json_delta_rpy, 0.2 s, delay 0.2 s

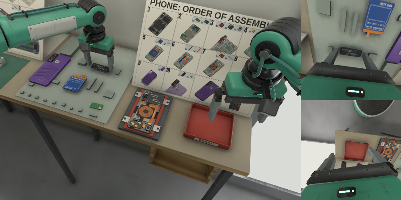R 420 -398 165, 0 0 -100, 0 100 0, 110. L 736 -3 26, 0 0 -100, 30 95 0, 79. Camera 97 -178 594, 64 -2 -77, 2 -100 5

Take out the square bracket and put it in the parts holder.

{"left": {"position": {"x": -11.8, "y": -8.1, "z": 8.8}, "rotation": {"roll": 0.1, "pitch": 0.0, "yaw": -5.6}}}
